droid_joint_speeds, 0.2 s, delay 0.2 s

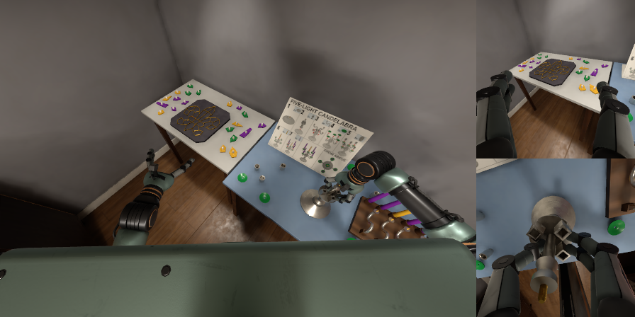R joints -18 57 118 53 -88 163, 346 -405 932, 1 0 -100, -76 -65 -1, 28, tips 0 -22 144, 12 23 146, -12 22 146. L joints -36 13 136 0 -24 91, 450 243 1062, 97 -8 -25, -12 -98 -17, 126, tips 0 75 145, 12 -74 147, -12 -74 147. Torso joints 819. Base. Camera 119 -3 1567, 54 -1 -84, -2 -100 0

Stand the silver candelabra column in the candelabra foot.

[0.03, -0.03, -0.02, -0.02, -0.03, -0.02, 0.78, 0.000, -0.070, 0.020, 0.000, 0.066, 0.016, 0.000, 0.061, 0.015, 0.00, -0.01, 0.00, 0.01, 0.00, -0.01, 0.00, 0.000, 0.000, 0.000, 0.000, 0.000, 0.000, 0.000, 0.000, 0.000, 0.000, 0.000, 0.000, 0.00]
